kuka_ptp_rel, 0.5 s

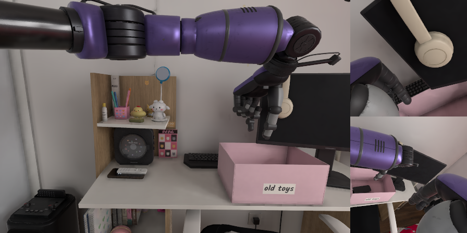R joints 129 21 -78 106 -90 101 -95, 607 -22 1309, 0 0 -100, 100 0 0, 168, tips 26 -19 216, 37 182 218, 7 183 219, -22 184 213, -49 181 180. L joints 103 9 -96 54 62 -96 97, 1016 209 996, 0 1 -100, -57 -82 -1, 43, tips 26 -34 218, 26 -130 219, 11 -76 130, -17 -70 115, -37 -69 104. Torso joints 383. Camera 325 -32 1164, 69 70 -18, 72 -70 1

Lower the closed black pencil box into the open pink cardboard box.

END
